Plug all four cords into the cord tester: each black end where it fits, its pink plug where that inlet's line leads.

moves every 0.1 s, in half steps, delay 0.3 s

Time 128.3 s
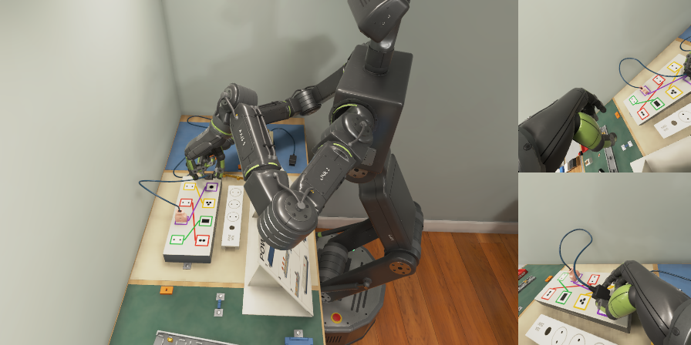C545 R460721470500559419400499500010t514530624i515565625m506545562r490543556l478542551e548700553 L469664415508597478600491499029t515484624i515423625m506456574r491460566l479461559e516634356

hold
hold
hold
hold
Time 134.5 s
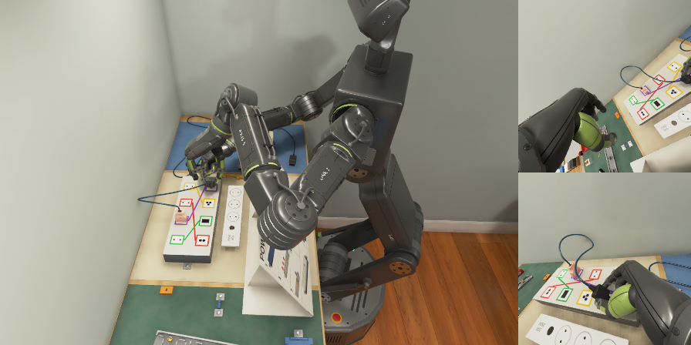C545 R462726466499559419400504504010t516530624i515565625m506545562r490543556l478542551e549703549 L469664415508597478600491499029t515484624i515423625m506456574r491460566l479461559e516634356

hold
hold
hold
hold
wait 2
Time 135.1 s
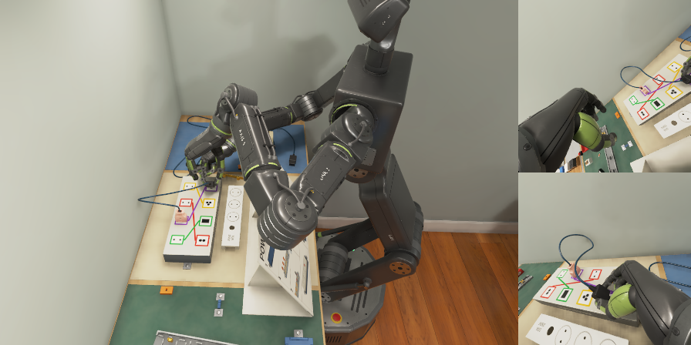C545 R462726466499559419400504504010t516530624i515565625m506545562r490543556l478542551e549703549 L469664415508597478600491499029t515484624i515423625m506456574r491460566l479461559e516634356

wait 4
Rt502537482
hold
hold
hold
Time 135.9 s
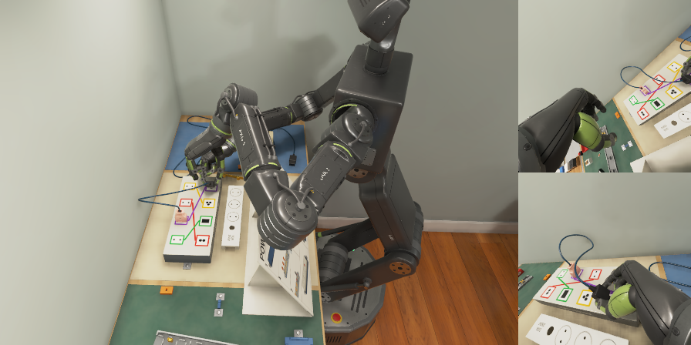C545 R462726466499559419400504504010t515530624i515565625m506545562r490543556l478542551e549703549 L469664415508597478600491499029t515484624i515423625m506456574r491460566l479461559e516634356

hold
hold
hold
Rt508537482
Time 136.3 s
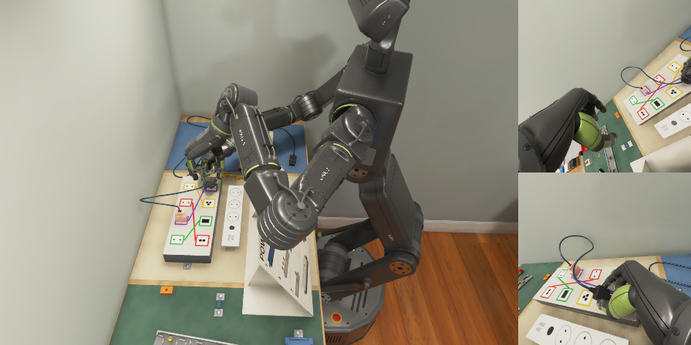C545 R462726466499559419400504504009t512531623i515566625m506545562r490543556l478542551e549703549 L469664415508597478600491499029t515484624i515423625m506456574r491459566l479461559e516634356

hold
hold
hold
hold
